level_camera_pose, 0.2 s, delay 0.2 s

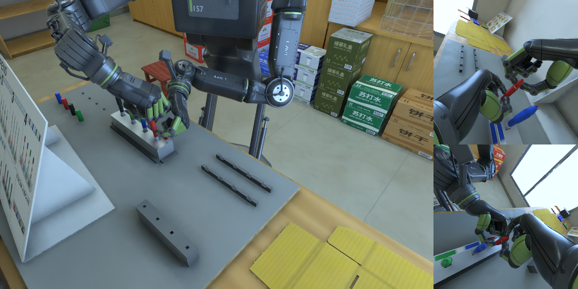R -174 418 572, 3 100 3, 100 -3 -2, 0, tips 17 35 106, 21 56 108, 7 44 69, -10 40 61, -21 40 55. L -177 462 571, -68 39 -63, -68 0 73, 1, tips 18 -35 106, 18 -56 108, 7 -45 62, -10 -43 55, -22 -42 51. Base. Camera 1361, -2 66 75, 100 3 0
R457605393503600503600497498000t500500500i500500500m500500500r500500500l500500500 L456616393432539437432500573001t500500500i500500500m500500500r500500500l500500500 B500500500

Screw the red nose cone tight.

R456605393504600503573499431000t502509496i500491495m500500496r500501496l500500498 L456616393432539437432500573000t501490495i502512491l501500501
